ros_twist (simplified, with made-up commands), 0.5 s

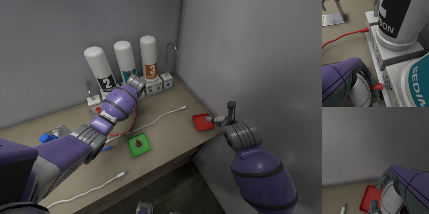R 473 -131 130, 49 56 -66, 47 -82 -34, 15, tips 17 26 106, 17 68 108, 6 43 74, -10 40 66. L 557 290 30, 60 -4 -80, 60 -65 47, 2, tips 17 -34 106, 19 -56 108, 7 -45 62, -10 -43 55. Base. Head 14 52. Camera 130 18 590, 60 15 -79, 24 -97 0

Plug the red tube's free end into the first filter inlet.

right_twist: {linear: {x: 0.000, y: 0.000, z: 0.000}, angular: {x: 0.00, y: 0.00, z: 0.00}}
right_gripper: {position: 0.015}
right_thumb: {thumb_x: 0.000, thumb_y: 0.000, thumb_z: 0.000}
right_index: {index_x: 0.000, index_y: 0.000, index_z: 0.000}
right_middle: {middle_x: 0.000, middle_y: 0.000, middle_z: 0.000}
right_ring: {ring_x: 0.000, ring_y: 0.000, ring_z: 0.000}
left_twist: {linear: {x: 0.020, y: 0.012, z: 0.004}, angular: {x: 0.09, y: -0.08, z: 0.11}}
left_gripper: {position: 0.000}
left_thumb: {thumb_x: 0.004, thumb_y: -0.017, thumb_z: -0.017}
left_index: {index_x: 0.005, index_y: 0.013, index_z: -0.017}
left_middle: {middle_x: 0.000, middle_y: 0.000, middle_z: 0.000}
left_ring: {ring_x: 0.000, ring_y: 0.000, ring_z: 0.000}
cmd_vel: {linear: {x: 0.000, y: 0.000}, angular: {z: 0.000}}
head: {pan: 0.00, tilt: 0.00}
